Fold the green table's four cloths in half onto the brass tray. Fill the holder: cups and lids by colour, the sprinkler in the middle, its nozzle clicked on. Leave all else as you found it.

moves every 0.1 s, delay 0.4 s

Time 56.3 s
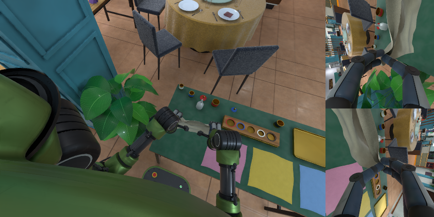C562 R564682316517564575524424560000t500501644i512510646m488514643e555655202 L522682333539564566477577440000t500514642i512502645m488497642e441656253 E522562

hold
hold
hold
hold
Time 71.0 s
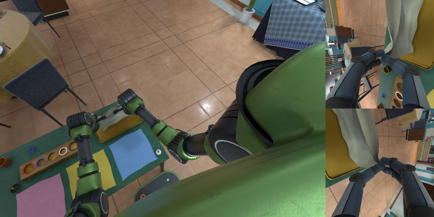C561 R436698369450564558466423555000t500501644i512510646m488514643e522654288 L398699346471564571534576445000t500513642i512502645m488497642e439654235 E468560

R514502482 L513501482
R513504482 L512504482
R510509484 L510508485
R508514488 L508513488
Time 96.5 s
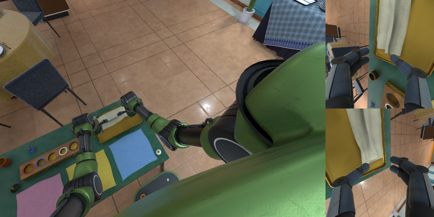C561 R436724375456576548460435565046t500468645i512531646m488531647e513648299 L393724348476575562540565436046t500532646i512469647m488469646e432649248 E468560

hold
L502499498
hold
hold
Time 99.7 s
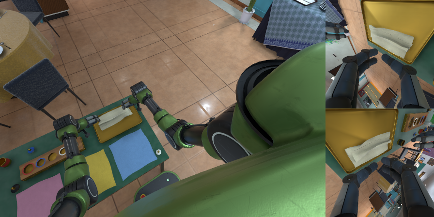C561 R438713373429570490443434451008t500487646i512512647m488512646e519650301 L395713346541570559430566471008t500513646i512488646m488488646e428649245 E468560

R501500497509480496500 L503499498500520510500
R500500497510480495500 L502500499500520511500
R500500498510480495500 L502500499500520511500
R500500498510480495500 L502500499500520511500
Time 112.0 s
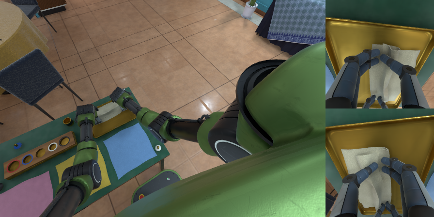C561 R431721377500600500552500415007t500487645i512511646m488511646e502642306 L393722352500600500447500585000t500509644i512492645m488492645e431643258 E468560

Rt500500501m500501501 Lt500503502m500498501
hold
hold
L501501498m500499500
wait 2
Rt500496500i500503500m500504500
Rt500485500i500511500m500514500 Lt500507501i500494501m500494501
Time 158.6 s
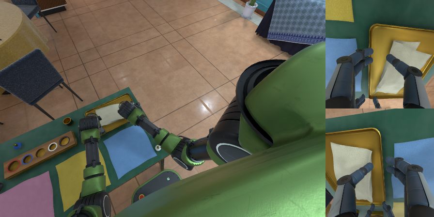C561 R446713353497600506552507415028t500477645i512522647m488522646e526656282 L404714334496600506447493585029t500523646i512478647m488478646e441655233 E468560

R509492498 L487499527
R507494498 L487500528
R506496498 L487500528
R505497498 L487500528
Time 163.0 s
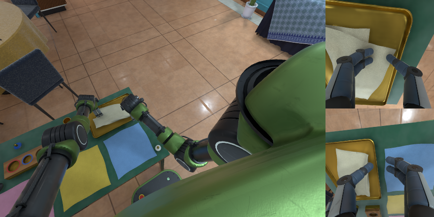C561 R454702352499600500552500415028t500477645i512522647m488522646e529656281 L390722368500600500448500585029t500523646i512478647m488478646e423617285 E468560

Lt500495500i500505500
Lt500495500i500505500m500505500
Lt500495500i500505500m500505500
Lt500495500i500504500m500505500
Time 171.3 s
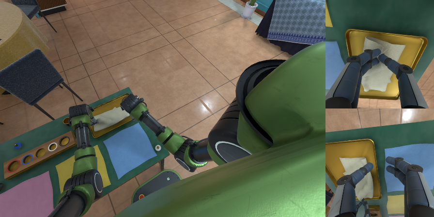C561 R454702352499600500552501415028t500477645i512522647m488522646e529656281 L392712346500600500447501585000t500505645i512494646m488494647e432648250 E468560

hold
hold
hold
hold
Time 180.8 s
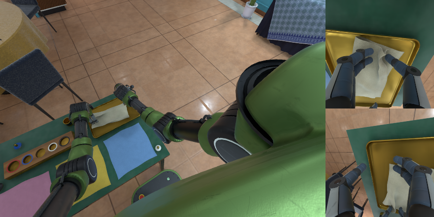C561 R430715393485596523551528418062t500460645i512539647m488539647e506644306 L386720354500600500447500585037t500527646i512473647m488472647e427640261 E468560

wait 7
R501498499 L500499501
R500495498499500499500 L498499504
R501492497497500498500 L496497508500501501500
R501487494494500496500 L495494511
R503484492493500495500 L496490511
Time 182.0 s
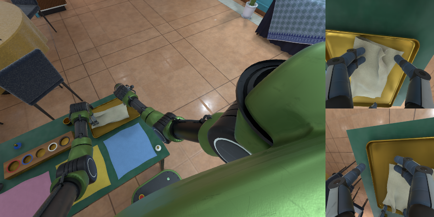C561 R430715393485596523551528418064t500459645i512540647m488540647e506644306 L386720354500600500447500585065t500542646i512460647m488460647e427640261 E468560

R504484490492500495500 L498483508
R505485488493500496500 L500479504
R506487487493500496500 L501476501
R507487485493500496500 L503476498
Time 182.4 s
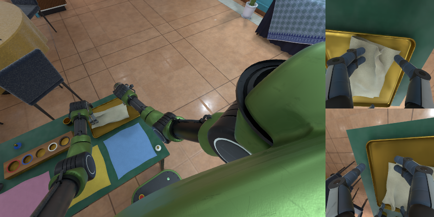C561 R430713392487597520551524417064t500459645i512540647m488540647e506643306 L385719356500600500448500585065t500542646i512460647m488460647e426638264 E468560

R507487484494500496500 L505477495
R507487483495500497500 L507479492
R506489483496500497500 L509480489
R506490484496500497500 L511483486
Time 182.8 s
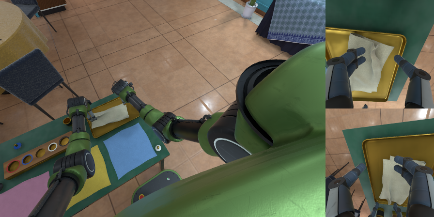C561 R432708388493599512552514416064t500459645i512540647m488540647e506643306 L384713359499600500448500585065t500542646i512460647m488460647e426637265 E468560

R505491485496500498500 L512485484
R505492486497500498500 L512488483
R504493487497500498500 L512491484
R504495489 L511493486
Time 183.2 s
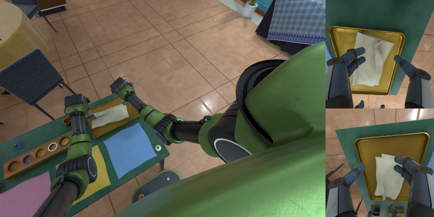C561 R434704383497600506553507415064t500459645i512540647m488540647e507645304 L386706357499600500448500585065t500542646i512460647m488460647e428641261 E468560

R503496492498500499500 L508495489
R502497494 L505496492
hold
L502499498
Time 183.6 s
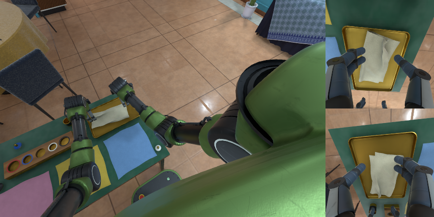C561 R435701378499600502553502415064t500459645i512540647m488540647e508646302 L390702352499600500448499585065t500542646i512460647m488460647e431645256 E468560

hold
hold
hold
L500502501t500493500i500507500m500508500
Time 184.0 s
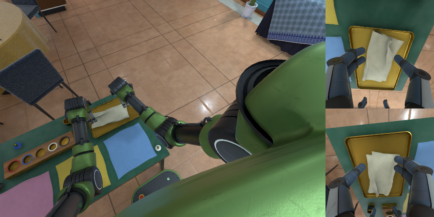C561 R436700376500600501553501415064t500459645i512540647m488540647e508646301 L392701349499600500448500585065t500542646i512460647m488460647e432647253 E468560

L499506504t500488500i500512500m500512500
L498511507t500488500i500512500m500512500
L498515510t500488500i500512500m500512500
L498517511t500487500i500513500m500512500
L498517511t500496500i500502500m500502500
L498516511t500492497i500507498m500506498
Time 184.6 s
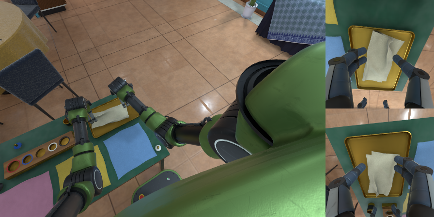C561 R436700376500600500553500415064t500459645i512540647m488540647e508646301 L392702349499600500448500585054t500536646i512465647m488465647e432646253 E468560

L498515510500499499500t500496500i500505500m500504500
L499511507t500493498i500506499m500506499
L499507504t500487495i500511497m500510497
L500503502t500499500i500502500m500502500
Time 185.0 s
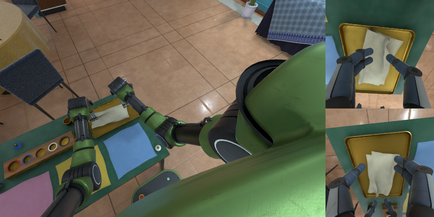C561 R436700376500600500553500415064t500459645i512540647m488540647e508646301 L391707353500600500448500585027t500523646i512478647m488478647e431644257 E468560

Lt500498500i500503500m500502500
Lt500494498i500506498m500506498
Lt500504502i500498501m500499501
hold
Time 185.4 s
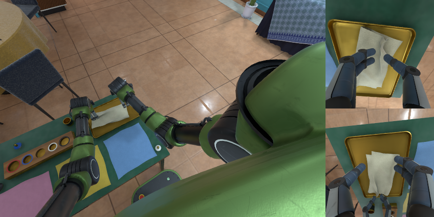C561 R436700376500600500553500415064t500459645i512540647m488540647e508646301 L390712356501600499447501585014t500515643i512484646m488483645e429641261 E468560

Lt500507503
L500502499
L501505499
L502509500i500499500
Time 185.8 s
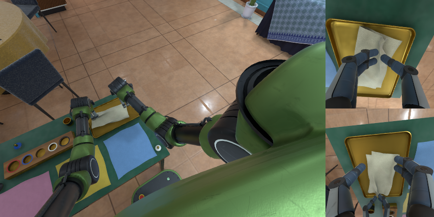C561 R436700376500600500553500415064t500459645i512540647m488540647e508646301 L390712357500600500447501585005t500510642i512489645m488488644e429641262 E468560

L502513501
L503516501
L503516501500501500500
L503514501
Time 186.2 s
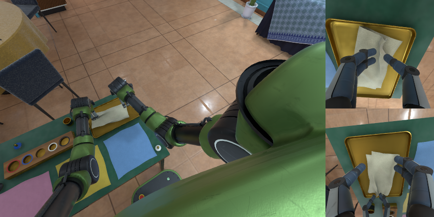C561 R436700376500600500553500415064t500459645i512540647m488540647e508646301 L390713356501600499447501585016t500517645i512484647m488484646e429641262 E468560

L502510500
L501506499500500500500
L501502499
hold
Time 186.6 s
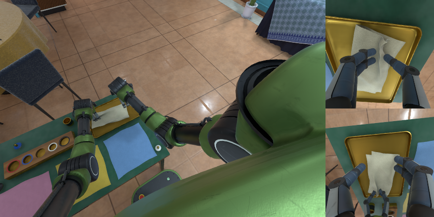C561 R436700376500600500553500415064t500459645i512540647m488540647e508646301 L391718357501600499447501585016t500517645i512484647m488484646e429639264 E468560

hold
hold
L500500499
L500502499
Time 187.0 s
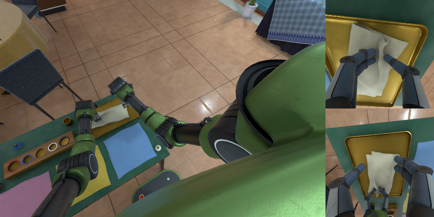C561 R436700376500600500553500415064t500459645i512540647m488540647e508646301 L391721357501600499448501585016t500517645i512484647m488484646e428638265 E468560

L500503499
L501503499
L501503499
L501503498m500499500
hold
Lt500501501
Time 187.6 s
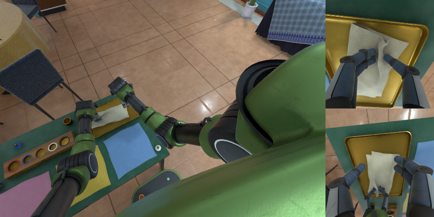C561 R436700376500600500553500415064t500459645i512540647m488540647e508646301 L391722358501600499448501585016t500517645i512484646m488484646e428638266 E468560

Lm500499501
Lt500502501
Lm500499501
hold
Lt500512501i500490501m500490501
Lt500520500i500482500m500481500
L502502497t500521500i500480500m500479500
Lt500518499i500482500m500481500
Lt500509500i500487500m500487500
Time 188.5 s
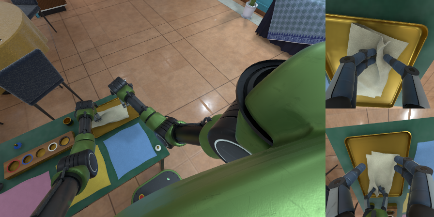C561 R436700376500600500553500415064t500459645i512540647m488540647e508646302 L391722358500600500448501585016t500517645i512484646m488484646e428638266 E468560

L501502498t500504500i500495500m500494500
Lt500491500i500507500m500507500
Lt500481497i500516498m500517498
Lt500473493i500523496m500523496
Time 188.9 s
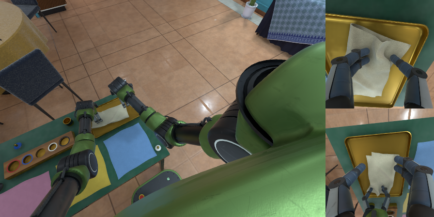C561 R436700376500600500553500415064t500459645i512540647m488540647e508646301 L391722358501600499448501585049t500534645i512468646m488468646e428638266 E468560

Li500519496m500519496
L501501498t500490497i500511498m500511498
L501501497t500500502i500504501m500504501
L502501497t500504504i500499502m500499502
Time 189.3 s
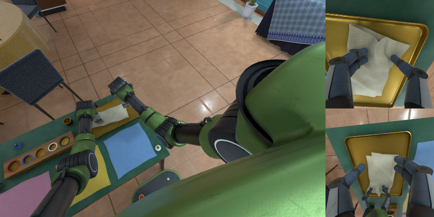C561 R436700376500600500553500415064t500459645i512540647m488540647e508646302 L391722358501600499448501585043t500529644i512469646m488469646e428638266 E468560

L503501496t500505504i500497503m500497503
L503502496t500504503
L503502496t500504502
L503503496t500503502i500497502m500497502
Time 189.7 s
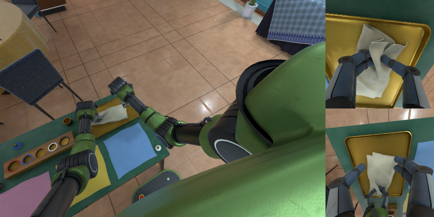C561 R436700376500600500553500415064t500459645i512540647m488540647e508646301 L391723357501600499448501585007t500511640i512487643m488487643e428638266 E468560

L504503496
L504503495t500503502m500497502
L504503495
L503503495
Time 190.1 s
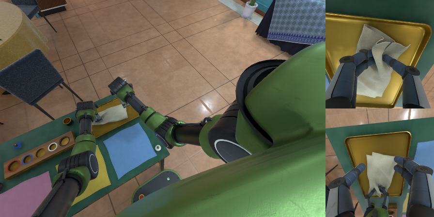C561 R436700376500600500553500415064t500459645i512540647m488540647e508646302 L392723357500600500448501585012t500515643i512486644m488486644e428639265 E468560

hold
L502503496
hold
hold
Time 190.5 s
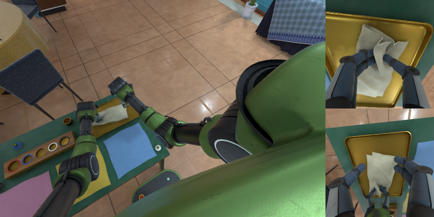C561 R436700376500600500553500415064t500459645i512540647m488540647e508646302 L392722357500600500448500585014t500516644i512485645m488485645e429639264 E468560

Li500498501
hold
hold
hold
hold
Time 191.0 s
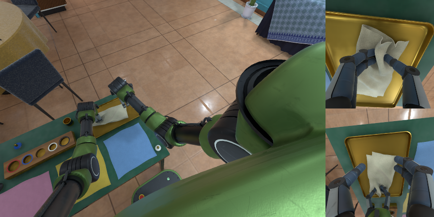C561 R436700376500600500553500415064t500459645i512540647m488540647e508646302 L393722356500600500448500585015t500517645i512485646m488485646e429640264 E468560

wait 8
L501502497t500503501i500497501m500497501
Lt500507501i500492501m500492501
L501501497t500512501i500487501m500487501
Lt500513501i500487501m500486501
Lt500512500i500488500m500488500
L501501498t500509500i500491500m500491500
L501500498t500507500i500493500m500493500
Lm500494501
Lt500502501m500497501
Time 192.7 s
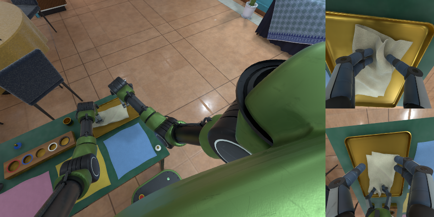C561 R436700376500600500553500415064t500459645i512540647m488540647e508646302 L393722356500600500448501585033t500526645i512475646m488476646e430640263 E468560

L501500498t500495500i500503500m500503500
L501500497t500489498i500508499m500508499
Lt500484496i500513498m500512498
L501500497t500489497
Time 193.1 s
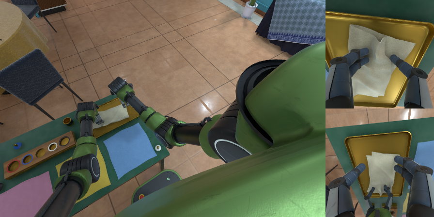C561 R436700376500600500553500415064t500459645i512540647m488540647e508646301 L393722356501600499448501585048t500533645i512467646m488468646e430640263 E468560

L501500497t500495500i500506500
L502500497m500503501
L502500497t500502502i500500501m500500501
Lm500500501
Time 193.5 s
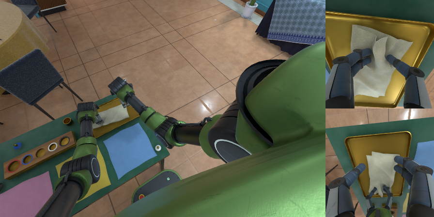C561 R436700376500600500553500415064t500459645i512540647m488540647e508646301 L393722355501600499448501585033t500524644i512474645m488474645e430641262 E468560

L501501498i500499501
Lt500501501m500499501
Lt500502501
hold
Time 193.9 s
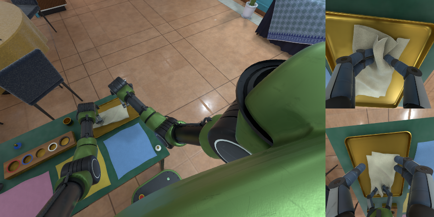C561 R436700376500600500553500415064t500459645i512540647m488540647e508646301 L394722355501600499448501585022t500519644i512480645m488480645e430641262 E468560

hold
L501500497502500502500i500499501
L501498496505500503500t500502501m500498501
L502496494509500506500t500502501i500498501
L501494493512500507500
L500494491514500508500t500501500
L498494490515500509500t500501500
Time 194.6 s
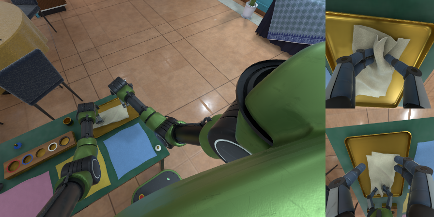C561 R436700376500600500553500415064t500459645i512540647m488540647e508646301 L394722355500600500448500585024t500521645i512479646m488480646e430642261 E468560

L495495489515500509500
L493496489515500509500
L491497490515500509500
L491498492513500508500
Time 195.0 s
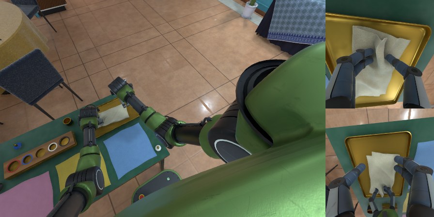C561 R436700376500600500553500415064t500459645i512540647m488540647e508646301 L394721353493599511448487584027t500523646i512478647m488478647e434647252 E468560

L491500498509500506500
L490501505505500503500
L490501510
L491500513
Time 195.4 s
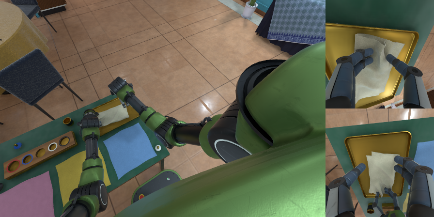C561 R436700376500600500553500415064t500459645i512540647m488540647e508646302 L391719350483594528451467580028t500523646i512478647m488478647e438653241 E468560

L492500513
L492499513
L492499513
L492499514
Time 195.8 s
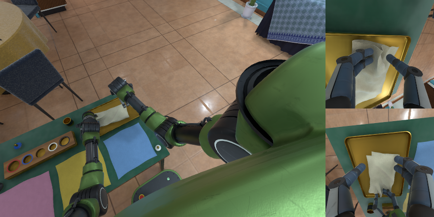C561 R436700376500600500553500415064t500459645i512540647m488540647e508646302 L388720351478591536452458577028t500523646i512478647m488478647e437653240 E468560

L492499514
L492499514
L493499514
L493499514
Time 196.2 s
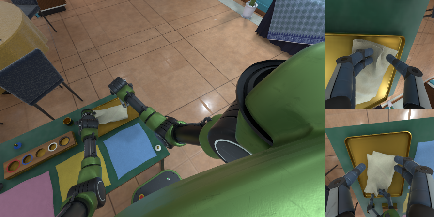C561 R436700376500600500553500415064t500459645i512540647m488540647e508646301 L385720356478591536452458577028t500523646i512478646m488478647e435651245 E468560

L492499514
L492498513
L494495512499500499500
L496490509498500499500
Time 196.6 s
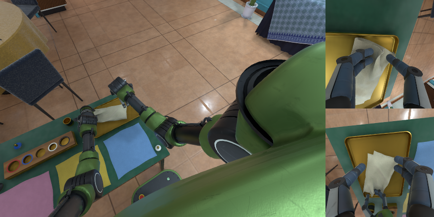C561 R436700376500600500553500415064t500459645i512540647m488540647e508646301 L382720361478591536452458577028t500523646i512478646m488478647e432648251 E468560

L498486506497500498500
L500483503496500498500
L502482500494500497500
L504482498493500496500
